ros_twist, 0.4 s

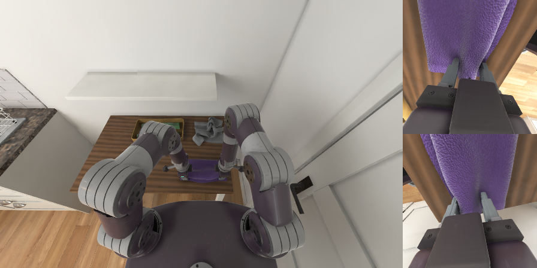R 365 -115 23, 12 3 -99, 99 0 12, 51. L 363 93 22, 9 -3 -100, -100 0 -10, 51. Base. Head 0 52. Camera 18 0 845, 61 0 -79, 0 -100 0

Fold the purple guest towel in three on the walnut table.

right_twist: {linear: {x: -0.015, y: 0.002, z: -0.003}, angular: {x: 0.00, y: 0.00, z: 0.00}}
right_gripper: {position: 0.063}
left_twist: {linear: {x: -0.016, y: 0.000, z: -0.002}, angular: {x: 0.00, y: 0.00, z: 0.00}}
left_gripper: {position: 0.062}
cmd_vel: {linear: {x: 0.000, y: 0.000}, angular: {z: 0.000}}
head: {pan: 0.00, tilt: 0.00}
